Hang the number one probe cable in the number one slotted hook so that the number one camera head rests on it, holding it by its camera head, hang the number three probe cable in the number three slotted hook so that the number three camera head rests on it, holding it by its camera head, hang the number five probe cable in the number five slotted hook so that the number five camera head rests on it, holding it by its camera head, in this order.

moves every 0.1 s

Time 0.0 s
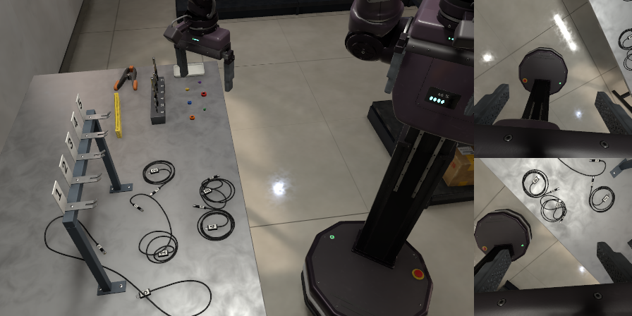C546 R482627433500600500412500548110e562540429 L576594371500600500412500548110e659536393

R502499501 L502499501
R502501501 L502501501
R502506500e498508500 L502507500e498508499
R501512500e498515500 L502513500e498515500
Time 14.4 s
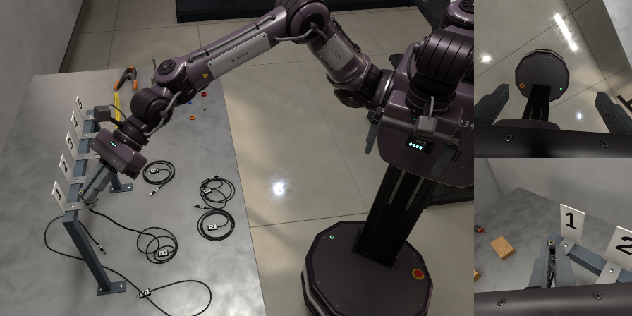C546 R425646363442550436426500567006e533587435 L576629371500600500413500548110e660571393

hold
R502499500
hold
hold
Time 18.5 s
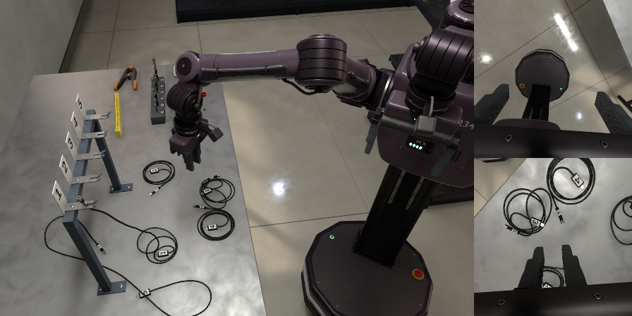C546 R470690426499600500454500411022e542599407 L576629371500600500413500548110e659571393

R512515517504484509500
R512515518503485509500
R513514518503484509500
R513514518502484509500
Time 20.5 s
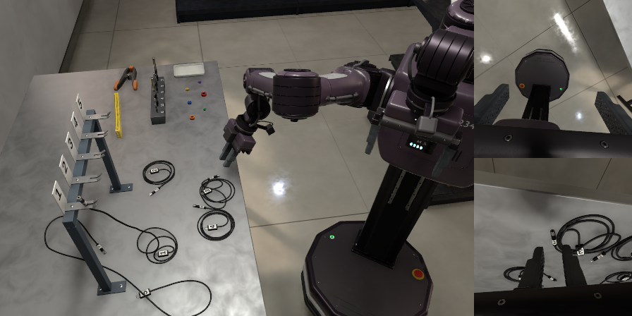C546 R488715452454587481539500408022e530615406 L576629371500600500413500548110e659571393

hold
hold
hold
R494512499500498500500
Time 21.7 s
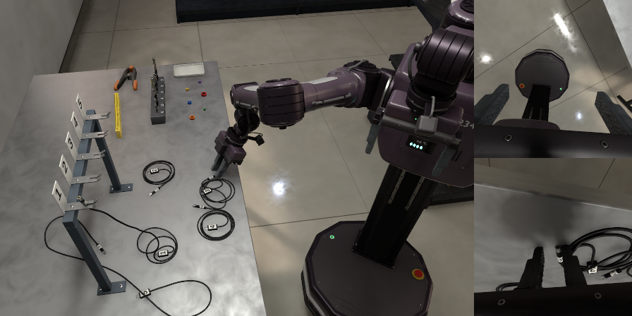C546 R481727452455587479543500410022e523623409 L576629371500600500413500548110e659571393

R497501501
hold
hold
R501500500500500500478
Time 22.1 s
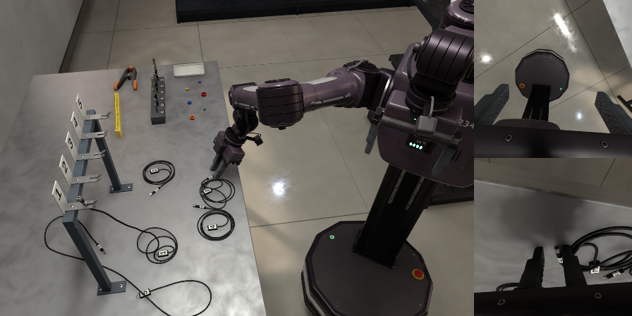C546 R480728453455587479543500410022e523623409 L576629371500600500413500548110e659571393

hold
hold
hold
hold
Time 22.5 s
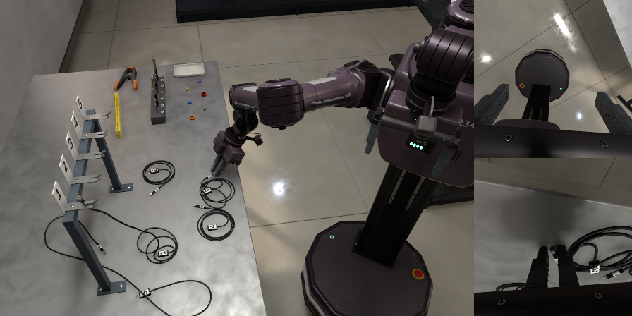C546 R480728452455587479543500410007e523623409 L576629371500600500413500548110e659571393

hold
hold
hold
hold
R501488499500501500500
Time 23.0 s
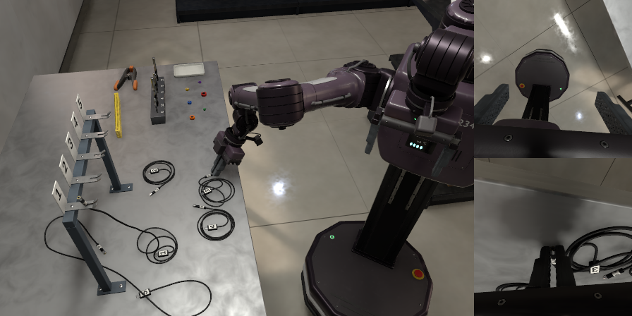C546 R480727452455587479543500410006e523623409 L576629371500600500413500548110e659571393

R501475497500503499500
R501465496501507497500
R501461495502512495500
R500463495502515494500
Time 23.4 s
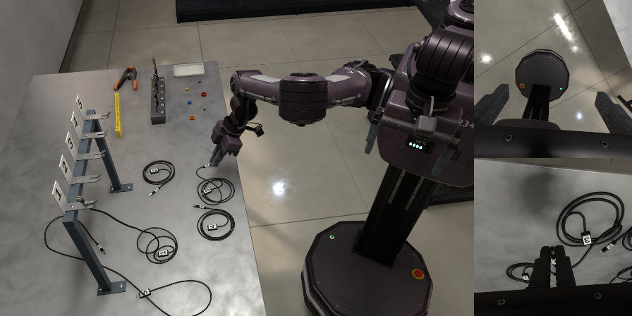C546 R480712450458590486530499405006e533615402 L576629371500600500413500548110e659571393

R499468496502516494500
R498474498502517493500e526488489
R497477498501517493500
R497477498501517493500
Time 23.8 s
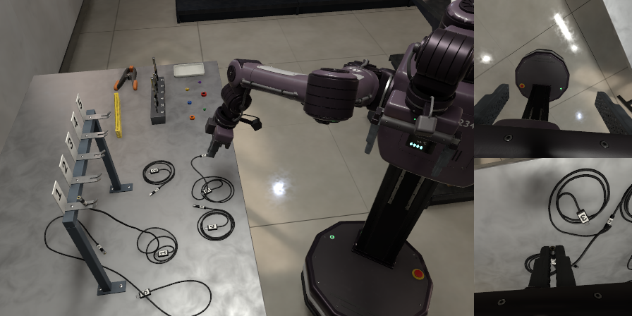C546 R479701449465594498505500400006e545609397 L576629371500600500413500548110e659571393

R499477497500516493500
R499476497500516493500
R499477497499517492500
R498477497498517493500
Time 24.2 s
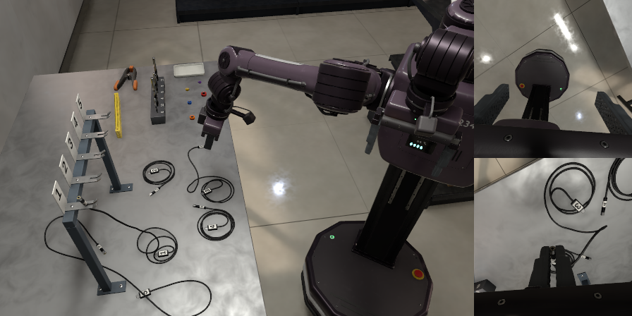C546 R478692448475597504482500402006e549605398 L576629371500600500413500548110e659571393

R498477498498517493500
R499477497498517493500
R499477497497517493500
R499477497497516494500
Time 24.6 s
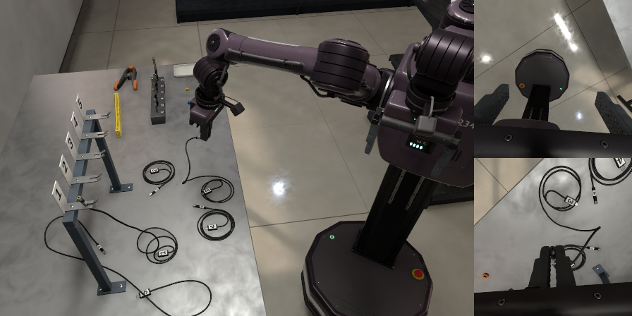C546 R476682446487599506457500410006e548598403 L576629371500600500413500548110e659571393

R499477497497516494500
R499477497496517494500
R498477498495517494500
R498477497495517494500
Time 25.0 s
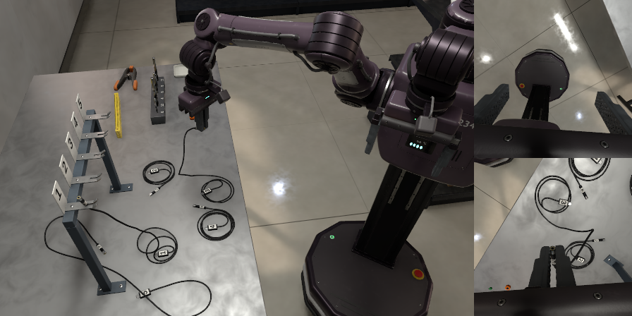C546 R475671445499600501433500426006e546590413 L576629371500600500413500548110e659571393

R499477497495517495500
R499477497494516496500e499479536
R499476497494516496500e500479541
R499476497494517496500
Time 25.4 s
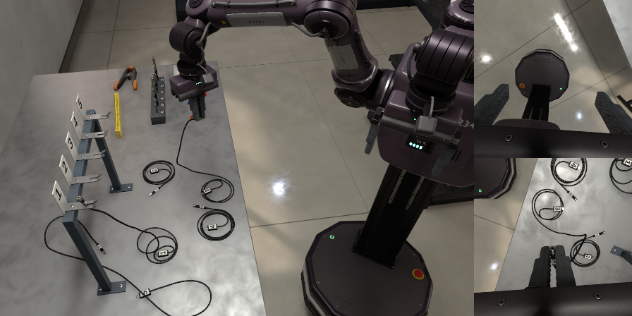C546 R474662443505600493418500442006e546581428 L576629371500600500413500548110e659571393

R499477497494517496500
R499477496493517497500
R499477496493517497500
R499477497493517497500
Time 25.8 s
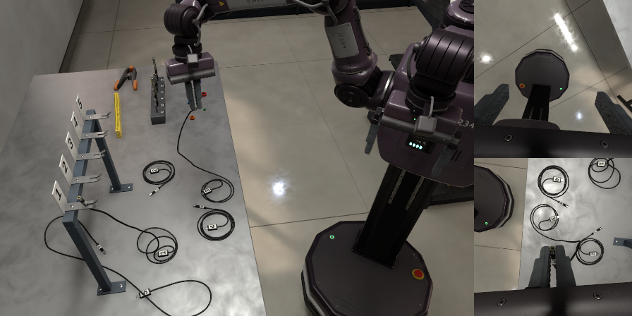C546 R473651441506598480405500469006e547576444 L576629371500600500413500548110e659571393

R498477497493516498500
R499477497493516499500
R499477497493517499500e501499517
R499477496492517500500e497501506
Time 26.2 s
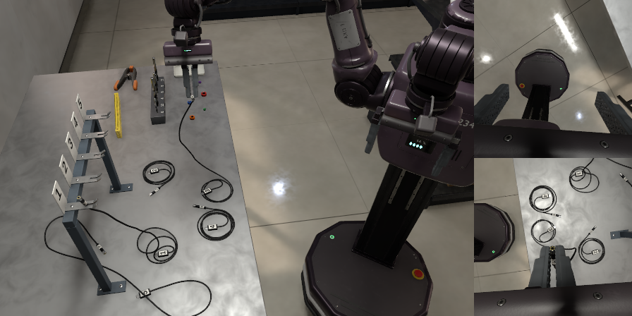C546 R471641440501595469400500494006e549574456 L576629372500600500413500548110e659571393

R498477496492517500500e497501502
R497478495492516500500e499500501
R495480494492516501500e501500499
R493484491491516502500e503499498
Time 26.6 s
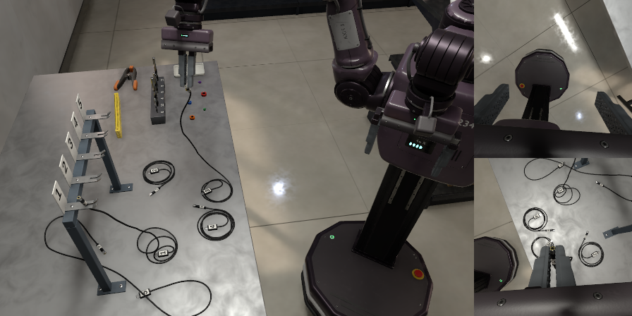C546 R469632437491590458402500520006e550574455 L576629371500600500413500548110e659571393

R490487488490515502500e504498497
R484492482489514503500
R479498477489514504500
R473505472488513506500
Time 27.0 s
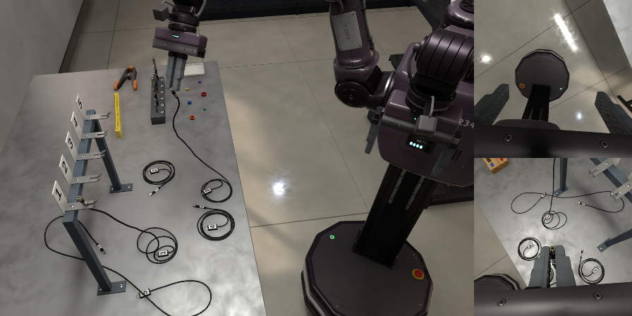C546 R460630428477582447409500540006e552573453 L576629371500600500413500548110e659571393

R469509468487511507500
R468511466486511507500
R468512467486511508500
R468512467487511509500
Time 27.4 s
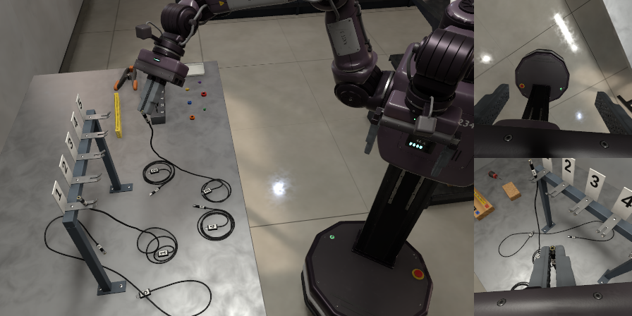C546 R445636413459566437416501555006e548575447 L576629371500600500413500548110e659571393

R469511467488511509500
R471510468489511509500
R475509472491509509500
R486506484495506506500
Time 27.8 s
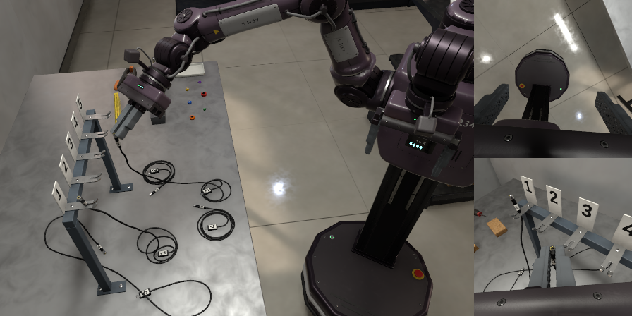C546 R433640401444552435424500565006e543579441 L576629371500600500413500548110e660571393

R497501496498502502500
R502498501
hold
hold
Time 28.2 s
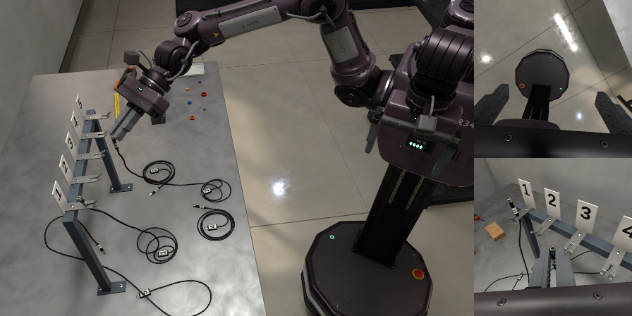C546 R432640400442550435426500567006e543579440 L576629372500600500413500548110e660571393

hold
R501500499 L501500500
R502500498
hold
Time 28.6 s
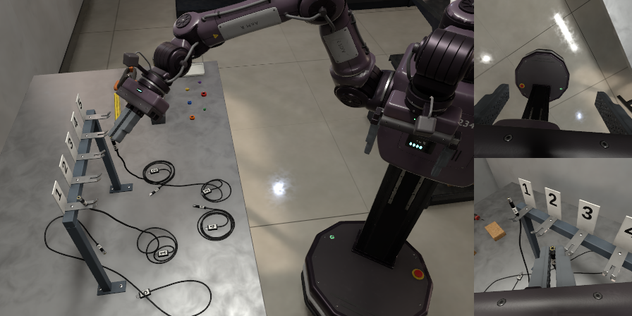C546 R432641399442550435425500567006e543579440 L576629371500600500413500548110e659571393

hold
R502498501
hold
R498498500
R489498499
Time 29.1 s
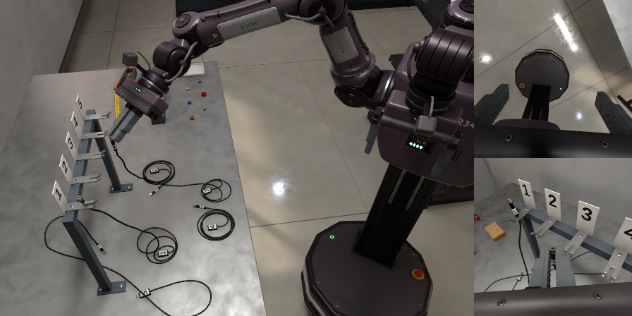C546 R432641399442550435425500567006e542579440 L576629371500600500413500548110e659571393

R484499498
R484500498
R486500499
R488501499
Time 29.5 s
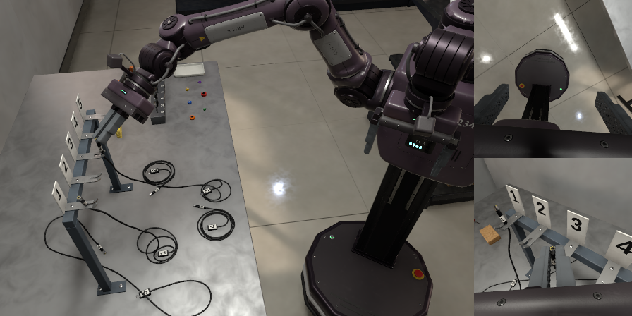C546 R423641398443550435425500567006e536583441 L576629371500600500413500548110e659571393

R491503498
R494504499
R497503500
hold
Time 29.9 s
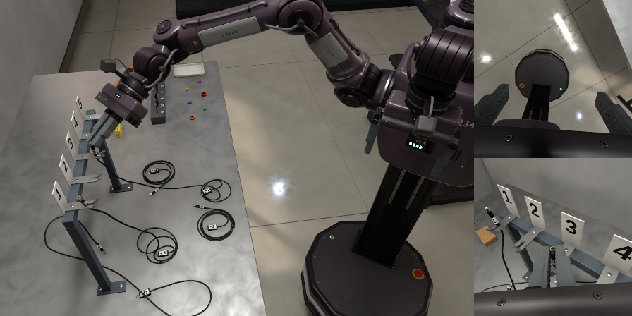C546 R420643398442550435425500567006e533586441 L576629371500600500413500548110e660571393

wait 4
R502498501
hold
R502498501
hold
hold
R502499501500500500524
hold
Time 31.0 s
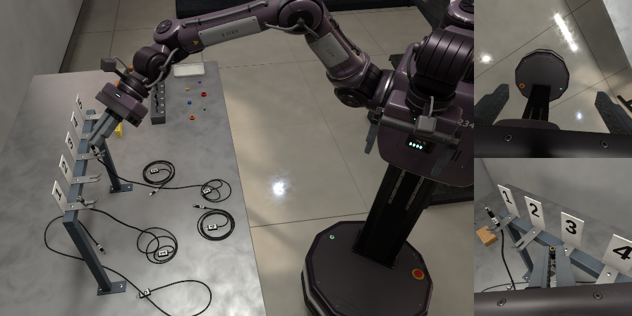C546 R420643398442550435425500567006e533585441 L576629371500600500413500548110e660571393

hold
hold
hold
hold
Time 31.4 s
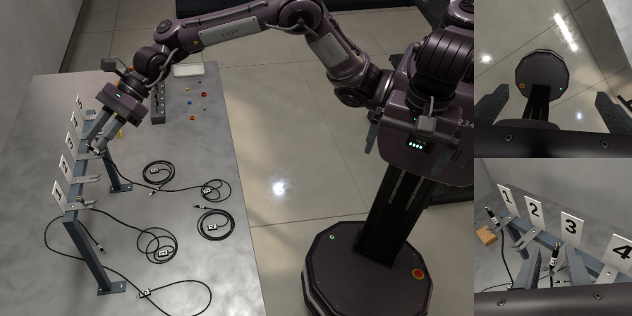C546 R420643398442550435425500567030e533585442 L576629371500600500413500548110e660571393

hold
hold
hold
R503497502
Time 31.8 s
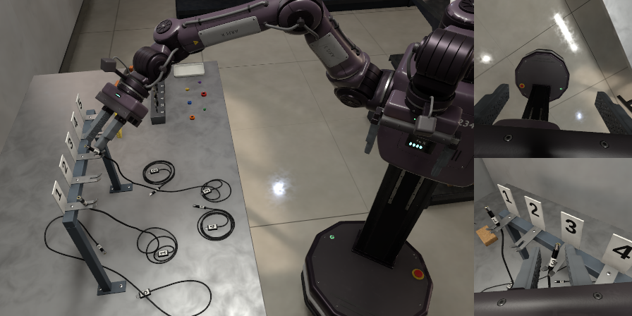C546 R420643398442550435425500567030e533585442 L576629371500600500413500548110e660571393

R511490511
R520483520
R525485522504496497500
R524492518508491494500
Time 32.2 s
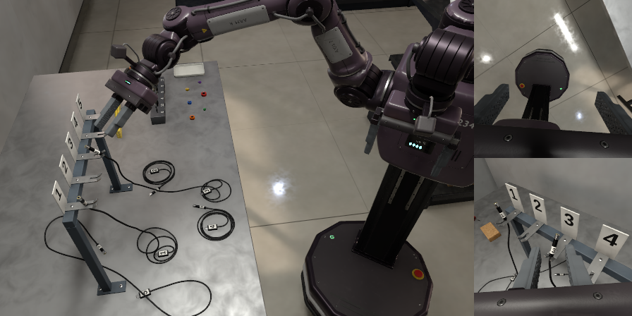C546 R427638405445553435424500565030e538581444 L576629372500600500413500548110e660571393

R518502512511489492500
R512508506512488491500
R510510502513487492500
R512509502513487493500
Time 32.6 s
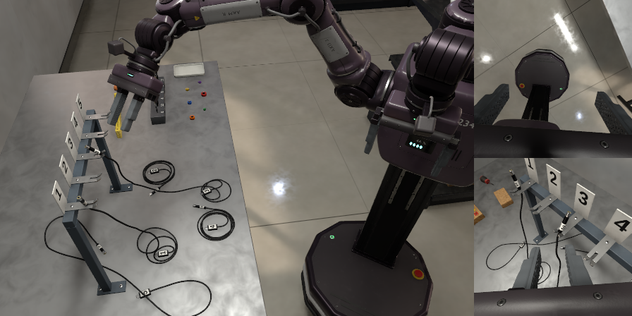C546 R433641408464570438414500550030e534583447 L576629371500600500413500548110e659571393

R513508503513488493500
R513507504513488494500
R513508503513488495500e486512508
R512509503514488496500e488511509
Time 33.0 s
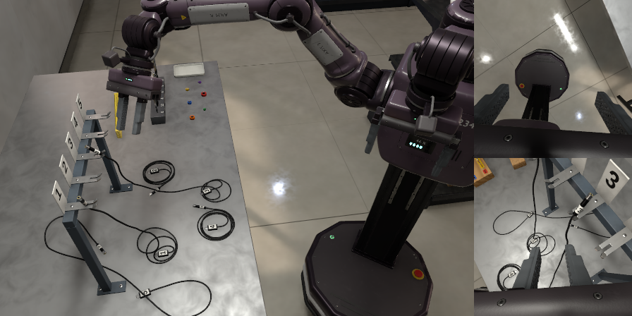C546 R437644409480582447406500535030e528588449 L576629371500600500413500548110e660571393

R511508503514488496500e489511506
R512508503514488496500e490509502
R512508503514488497500e492508498
R512508503515488498500e496506492
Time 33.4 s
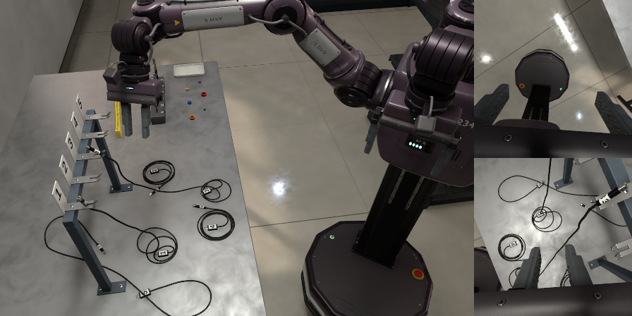C546 R442649411495594466401500515030e525591451 L576629372500600500413500548110e660571393

R513508503515488499500
R513508503514488500500
R512508503514488500500
R511509503515488500500
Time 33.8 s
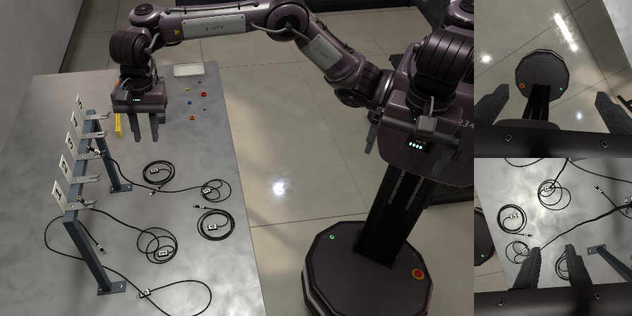C546 R447653412500599487400500497030e526591444 L576629371500600500413500548110e660571393

R509511503514487502500
R507513502513487502500
R505515500512486502500
R503518499511485503500
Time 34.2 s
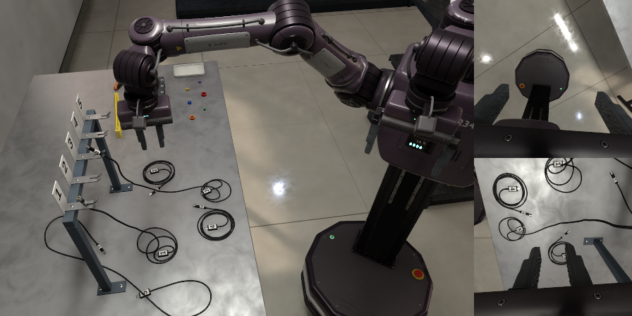C546 R449659412498600507403500476030e528593431 L576629371500600500413500548110e660571393

R501521498510484504500
R498523497509484504500
R496525496508484504500
R494526496507483504500
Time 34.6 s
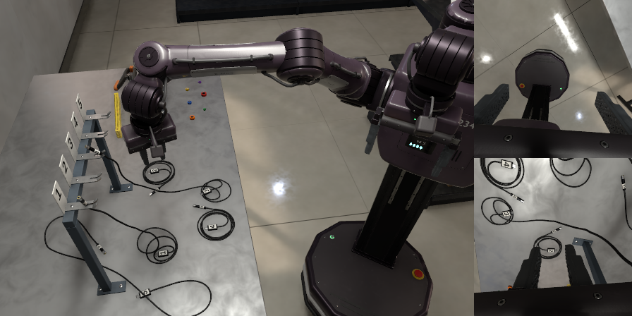C546 R448670410489597520412500453030e532601414 L576629371500600500413500548110e660571393

R493527496506483504500
R493527495506483505500
R493527495506483506500
R494527495505483506500
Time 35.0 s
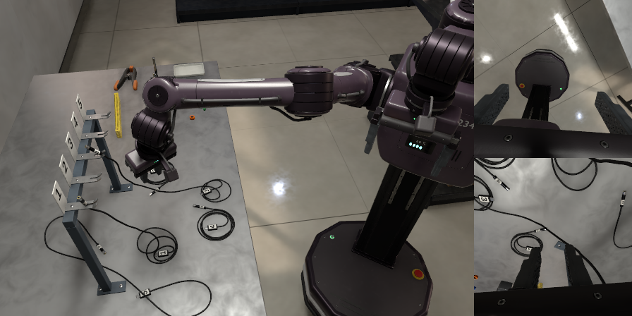C546 R444683408477594525427500431030e537612401 L576629372500600500413500548110e660571393

R494526495505483506500
R493526495505483506500
R493527495504483507500
R493528495504482507500
